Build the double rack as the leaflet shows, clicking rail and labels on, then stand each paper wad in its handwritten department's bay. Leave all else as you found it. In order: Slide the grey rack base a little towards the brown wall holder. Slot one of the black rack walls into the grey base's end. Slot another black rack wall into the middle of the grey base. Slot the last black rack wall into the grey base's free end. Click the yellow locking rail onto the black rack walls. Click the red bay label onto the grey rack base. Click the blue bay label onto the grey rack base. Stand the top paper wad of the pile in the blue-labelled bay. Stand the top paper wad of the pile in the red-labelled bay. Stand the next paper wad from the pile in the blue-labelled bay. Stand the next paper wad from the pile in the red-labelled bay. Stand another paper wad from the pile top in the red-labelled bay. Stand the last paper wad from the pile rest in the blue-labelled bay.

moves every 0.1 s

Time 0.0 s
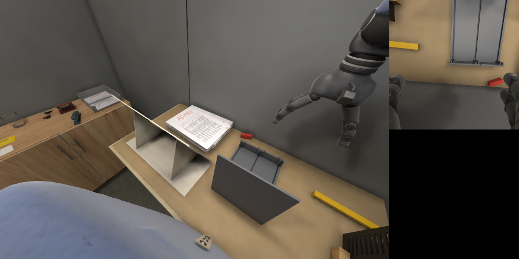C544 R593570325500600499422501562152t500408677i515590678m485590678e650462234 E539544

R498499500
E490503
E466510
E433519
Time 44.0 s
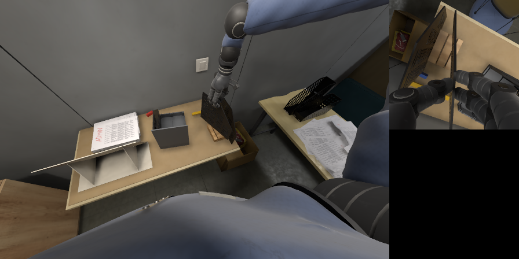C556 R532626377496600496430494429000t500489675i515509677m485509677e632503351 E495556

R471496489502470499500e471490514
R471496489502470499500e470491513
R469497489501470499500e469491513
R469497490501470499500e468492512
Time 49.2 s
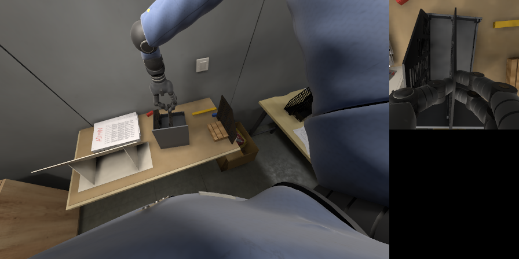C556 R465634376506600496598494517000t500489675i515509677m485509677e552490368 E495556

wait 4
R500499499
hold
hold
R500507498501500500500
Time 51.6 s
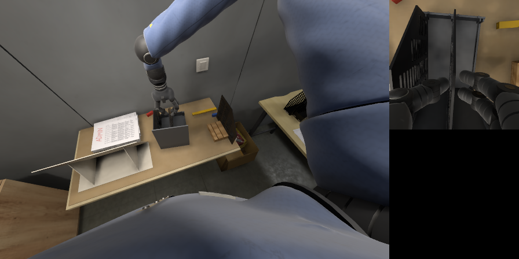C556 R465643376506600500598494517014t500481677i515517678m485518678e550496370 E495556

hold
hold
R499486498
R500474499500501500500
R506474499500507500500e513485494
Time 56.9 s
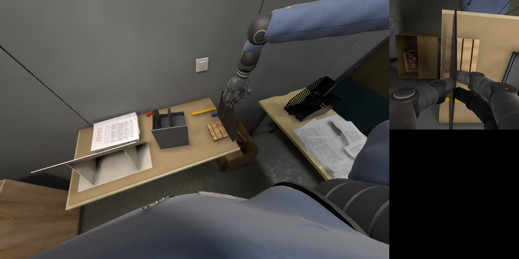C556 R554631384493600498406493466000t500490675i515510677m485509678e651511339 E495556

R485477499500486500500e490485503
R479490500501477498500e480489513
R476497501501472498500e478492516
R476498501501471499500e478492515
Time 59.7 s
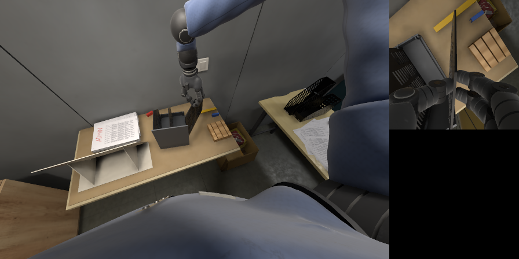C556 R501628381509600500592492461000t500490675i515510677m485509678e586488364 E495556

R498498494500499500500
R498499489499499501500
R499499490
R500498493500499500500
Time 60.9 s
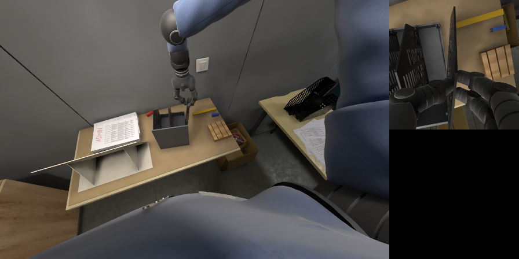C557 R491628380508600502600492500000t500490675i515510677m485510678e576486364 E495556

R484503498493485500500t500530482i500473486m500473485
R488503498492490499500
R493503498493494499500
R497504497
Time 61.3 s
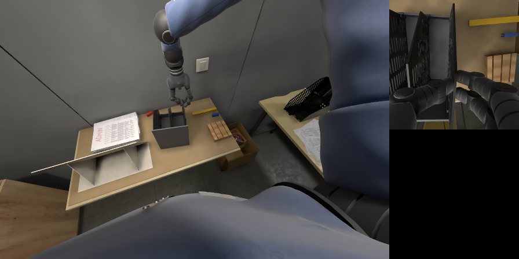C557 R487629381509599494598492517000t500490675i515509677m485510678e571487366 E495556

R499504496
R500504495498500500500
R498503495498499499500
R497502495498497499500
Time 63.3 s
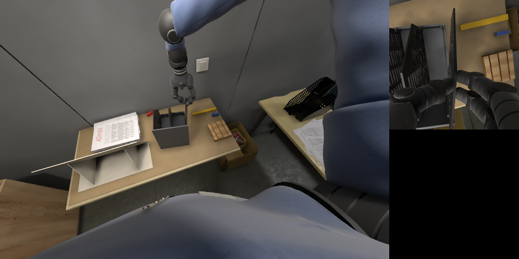C556 R492628383508600501600492497000t500490675i515510677m485510678e577487365 E495556

R527498496501528499500e527506498
R521497495501523499500e520504498
R512497496501515499500e514503499
R504498497500507499500e506504501
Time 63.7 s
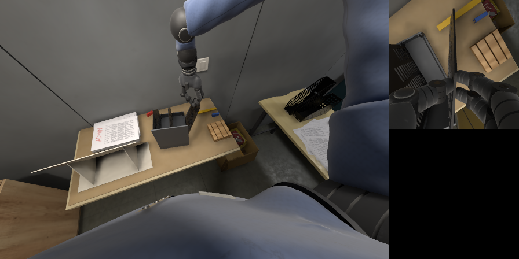C557 R500628381508600500593492464000t500490675i515510677m485510678e586488364 E495556

Re503502501
Ri500474486m500472484
hold
hold
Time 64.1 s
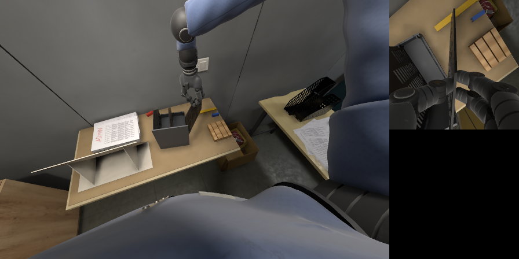C557 R501628381509600499592492462000t500490675i515510677m485509678e587488364 E495556

hold
R499498494
R498498490499500500500
R499498490
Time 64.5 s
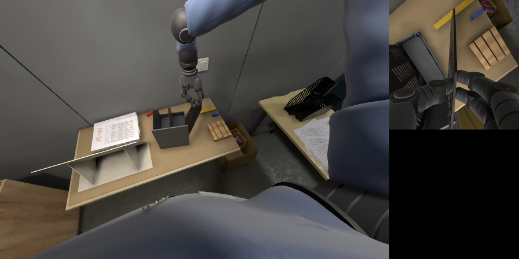C557 R501628379509600499592492463000t500490675i515510677m485509678e587488364 E495556

R499498494
R498498497500497500500
R496499499500493500500
R492499501500489500500
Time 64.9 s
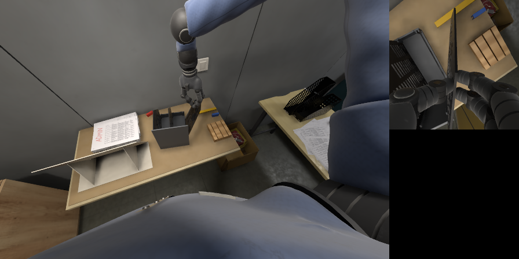C557 R501627378508600499594492467000t500490675i515510677m485509677e586488364 E495556

R487499502500485500500e485496501
R482499501500482500500
R477498500499479500500
R478499500497479500500
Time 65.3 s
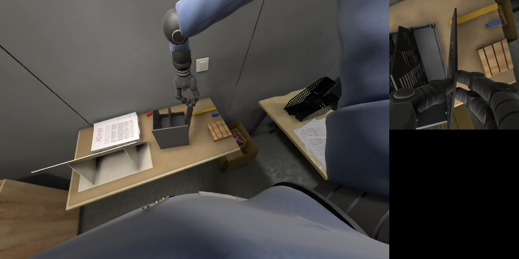C556 R493628380509600501599491493000t500490675i515510677m485509677e578486364 E495556

R480501500496481500500
R484501501494486500500
R489501501493491499500
R494502501495495500500
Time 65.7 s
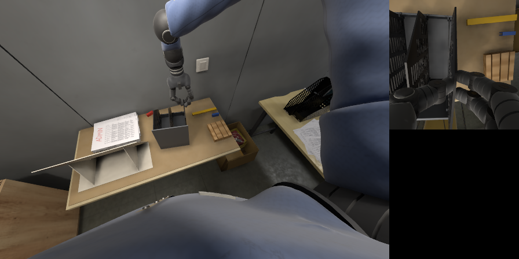C556 R487629381510599494598491516000t500490675i515510677m485509677e570487366 E495556

R497503499497499500500
R499503498498500500500
R499503498
R498502498499499500500
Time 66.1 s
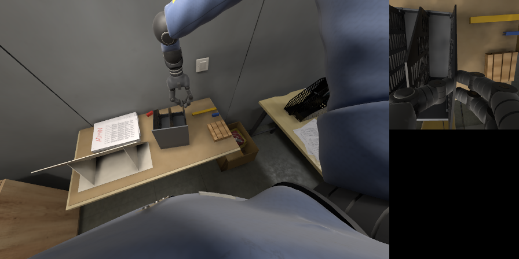C557 R486631381510599492598492518000t500490675i515510677m485509678e569489367 E495556

R496500498499498500500
R496499498500498500500
R497500498500498500500
R498502498t500529483
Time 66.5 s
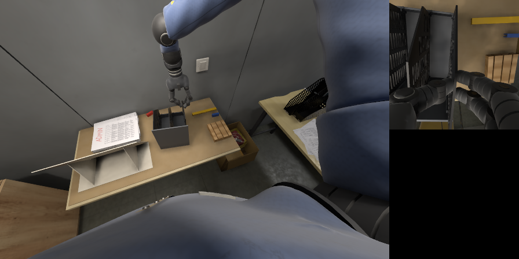C557 R486631381510599492597491521000t500490675i515510677m485509678e568489367 E495556

R500504498500501500500
R500506497502502501500
R500505496504502501500
R500502497
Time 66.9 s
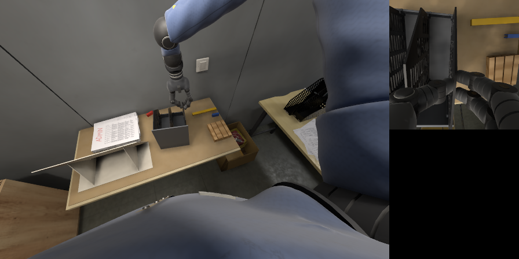C557 R486634380509599496598492518000t500490675i515510677m485509677e569490367 E495556

R500499498
hold
hold
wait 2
R499499499
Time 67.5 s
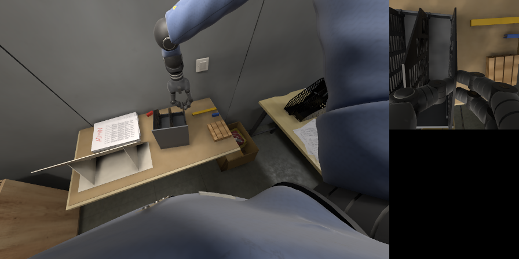C557 R486634380509600496598492518000t500490675i515510677m485509677e570490367 E495556

hold
hold
hold
R499507498501500500500
R500515497503500500500e497509504
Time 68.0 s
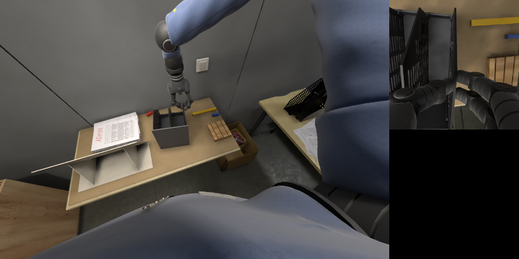C556 R486637380509600497598491518000t500490675i515510677m485509677e569491368 E495556

R500516497e497509504
R499513498502500500500e497509504
R499511499
R500508498t500523488i500480490m500478488
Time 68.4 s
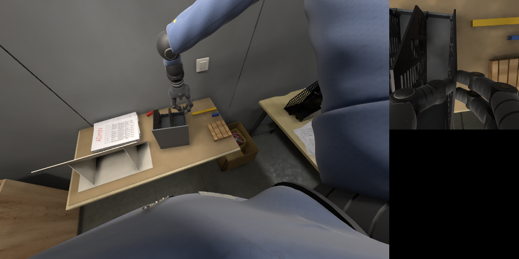C557 R487642380509600499598491518000t500490675i515510677m485509677e567494369 E495556

Rt500508497i500493497m500492497
Rt500499500i500501500m500501500
Rt500498500i500502500m500502500
Rt500497500i500503500m500503500
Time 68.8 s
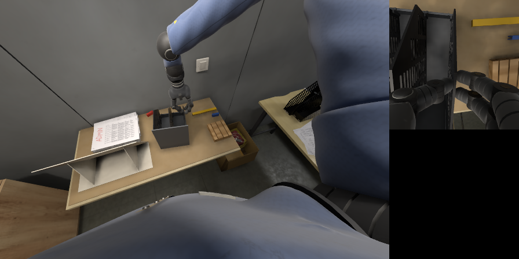C556 R487643380509600500598491518002t500487676i515512677m485511678e568495370 E495556

Rt500497500i500504500m500504500
Rt500494500i500505500m500506500
Rt500494500
Rt500496500i500503500
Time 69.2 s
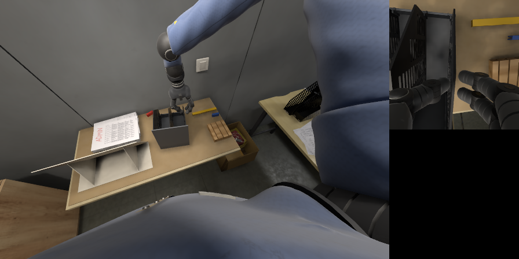C557 R487643380509600500598491518013t500481676i515516677m485517678e567495370 E495556

R498498498t500499501i500502501
R498498498
hold
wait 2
R499485499
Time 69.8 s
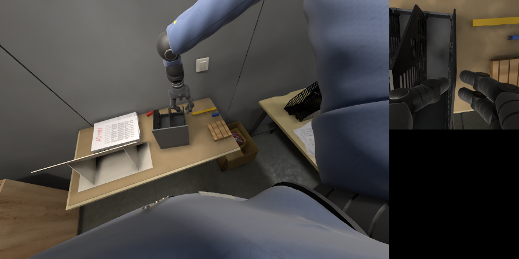C557 R487643380509600500598491518015t500481677i515518678m485517678e567495370 E495556

R499472499500502500500t500496500i500504500m500504501
R501471502501509500500t500491500i500509500m500510501
R504475506501517500500
R506481510502524501500m500506500e515497497
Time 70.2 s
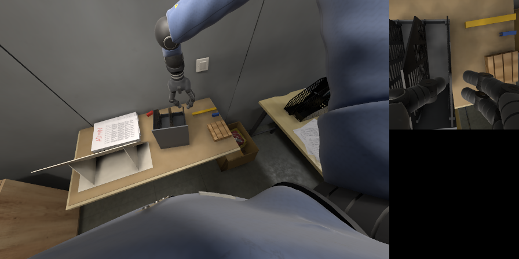C556 R488631381509600500600491504028t500474677i515525678m485525679e572489367 E495556

R507487512502528501500e514501499
R508488514502531500500e514504500
R507488513502532500500e513506501
R506491512502531500500e513507501
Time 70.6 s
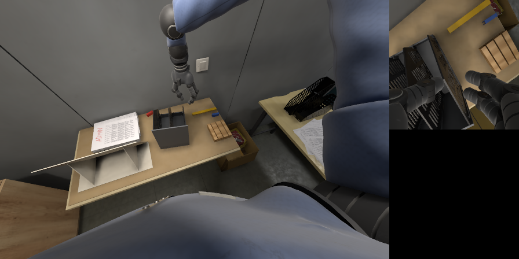C557 R491626387507600499591493459032t500472677i515527678m485527678e578489366 E495556

R507495511502530500500e512509502
R507499510502530500500e511511503
R506502511502531500500
R506507510502531500500
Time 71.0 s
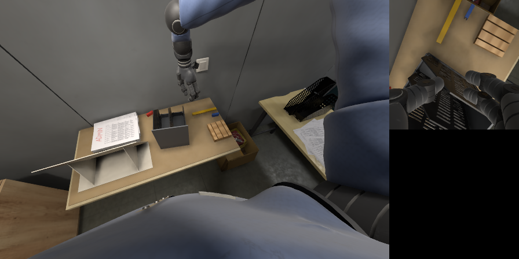C556 R495626393507600499562495422032t500472677i515527678m485527678e583493367 E495556

R506511509502531500500
R506514510502531500500e508519506
R505515509502531500500e507519506
R505515508502530500500e508521506
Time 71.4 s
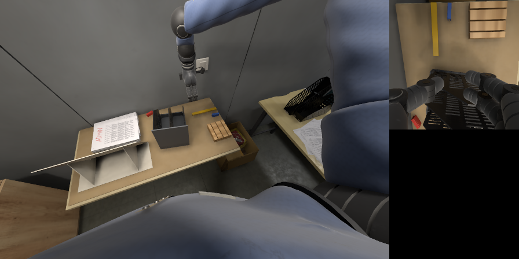C557 R497632398506600499518498402032t500472677i515527678m485527678e587502369 E495556

R505514509503531500500e508521505
R505514509502531501500e507522505
R505514509502530501500e507522505
R506515509502530500500e508520504
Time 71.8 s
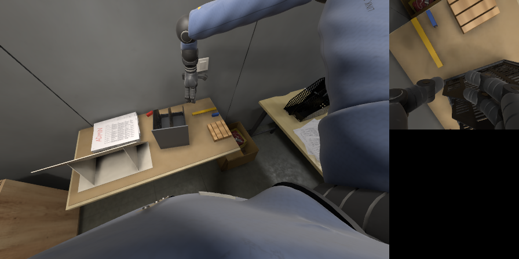C557 R500639402505600499471501404032t500472677i515527678m485527678e590510371 E495556

R506516509502531500500e507521504
R505515509502531500500e507522504
R505514509501531501500e508521503
R506515508501531501500
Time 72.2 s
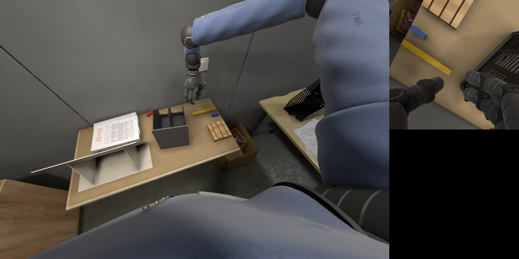C557 R503646407504600499430502429032t500472677i515527678m485527678e593519373 E495556

R506515508502531500500
R505515509502531500500
R504514509501530501500
R505515508501531501500e504520502
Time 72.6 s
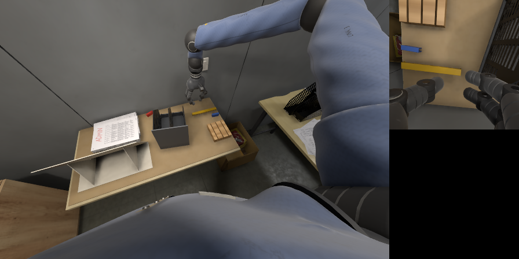C557 R505653412503600500405502469032t500472677i515527678m485527678e596528374 E495556

R505516507501531500500e502520502
R504515506501531500500e505521501
R504517505501531501500e504523501
R503517505501531501500e503521501
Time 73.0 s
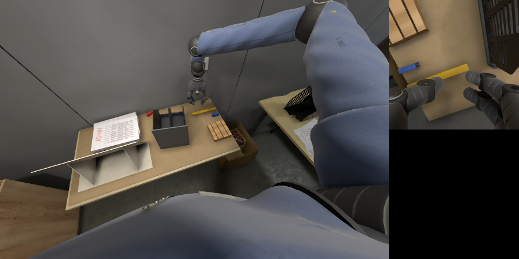C557 R508661415502600499402502517032t500472677i515527678m485527678e598536374 E495556

R503518504501531500500
R502518502501530500500
R501518503501531501500
R501518503501531501500
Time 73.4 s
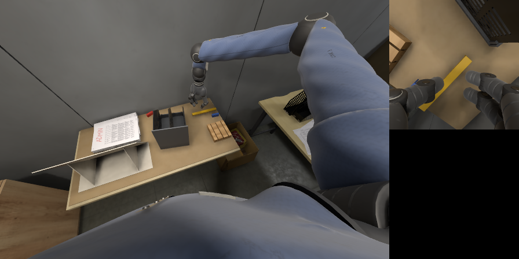C557 R509671417501600499421501561032t500472677i515527678m485527678e599547374 E495556

R502518502501531501500e502520500
R502518503501530500500
R502516502500528500500
R501512501500522501500
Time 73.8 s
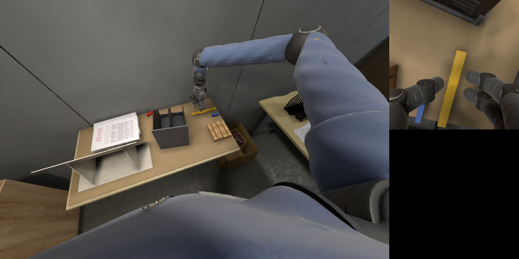C557 R510678419501600499457501590032t500472677i515527678m485527678e600555374 E495556

R500507501501514501500
R500503500501507500500
hold
hold
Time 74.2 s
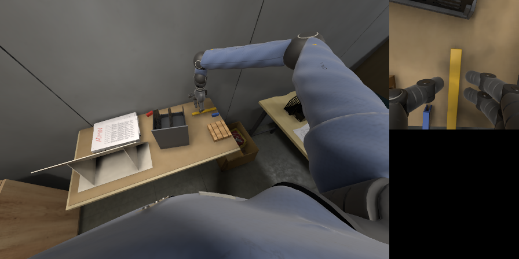C557 R511681419500600500469500595032t500472677i515527678m485527678e600558373 E495556

hold
R498508499
R498517500
R499520500
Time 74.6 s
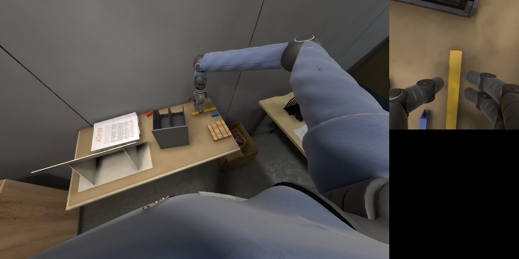C557 R510686420500600500469500595032t500472677i515527678m485527678e600561374 E495556

R499518500t500505500i500495500m500495500e494510501
R499514498t500506500i500494500m500494500
R498510498t500506500
Rt500506500i500494500m500494500
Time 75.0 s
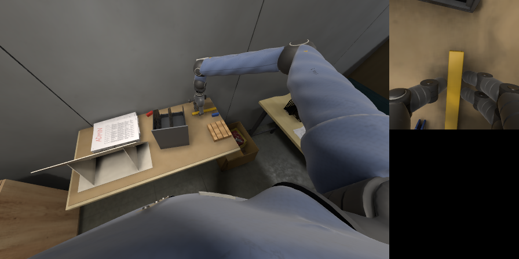C557 R510692420500600500469500595022t500478677i515522678m485521678e598564374 E495556

R499500499t500506500i500494500m500494500
Rt500501499i500499499m500499499
Rt500514494i500490496m500490496
Rt500527487i500480491m500480491
Rt500535480i500472487m500472487
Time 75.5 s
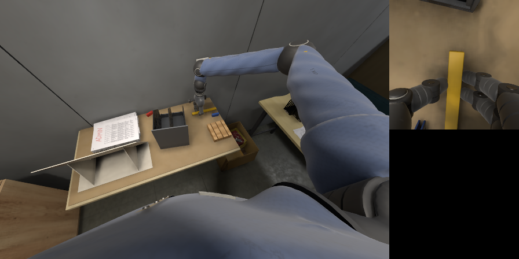C557 R510692420500600500469500595017t500480676i515520678m485520678e598564374 E495556

Rt500534481
Rt500533482m500472487
R499496498t500532483i500472487
R499486498500499500500
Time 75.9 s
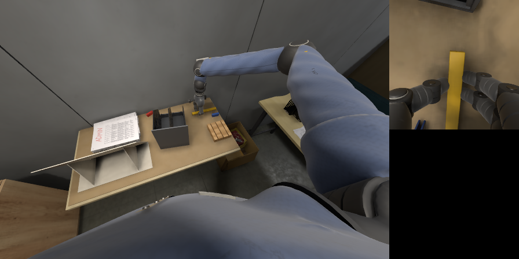C557 R510692420500600500469500595016t500482675i515520678m485520678e598564374 E495556

R499474497500496500500
R496464493500488500500
R494458489500479500500e503472501
R493458487500473500500e501468502
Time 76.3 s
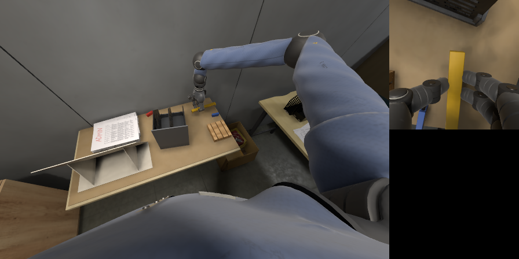C557 R509678417499600500452499588016t500482675i515520678m485520678e601555373 E495556

R493461486499470500500e500469501
R493463485499470499500
R492462486499470500500
R492465486499470500500
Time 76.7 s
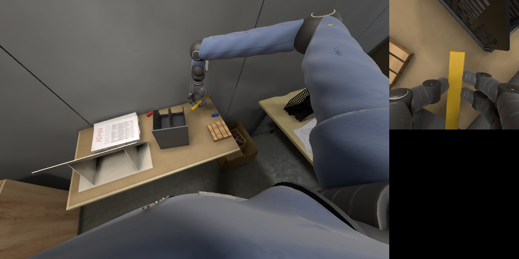C557 R506662411499600500418500557016t500482675i515520678m485520678e601542374 E495556

R493463486500470500500
R492463485500470500500e497473498
R492463485499471500500e497471497
R492463486499471500500
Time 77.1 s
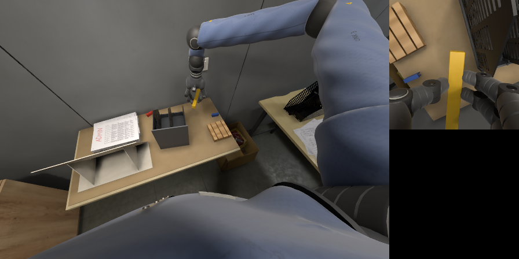C557 R503646405499600499401499515016t500482675i515520678m485520678e601528372 E495556

R492464486499471500500e495473497
R492470485500474500500e492464495
R491476483500476500500e491463494
R488479477499475500500
